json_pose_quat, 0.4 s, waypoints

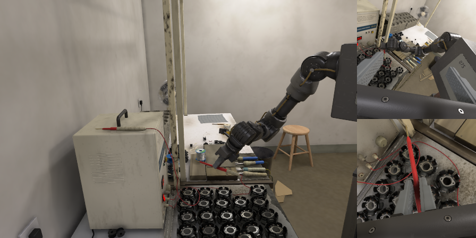R 379 -522 208, 12 -54 -83, -99 -6 -10, 12. L 424 39 720, -36 -87 -32, -93 30 23, 110. Camera 1141 86 734, -64 -71 -30, -73 68 -5
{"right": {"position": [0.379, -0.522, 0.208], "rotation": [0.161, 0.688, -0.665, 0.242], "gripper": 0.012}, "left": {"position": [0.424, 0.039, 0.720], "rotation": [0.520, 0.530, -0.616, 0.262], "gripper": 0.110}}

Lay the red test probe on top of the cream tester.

{"right": {"position": [0.428, -0.553, 0.348], "rotation": [0.112, 0.689, -0.617, 0.364], "gripper": 0.000}, "left": {"position": [0.424, 0.038, 0.720]}}
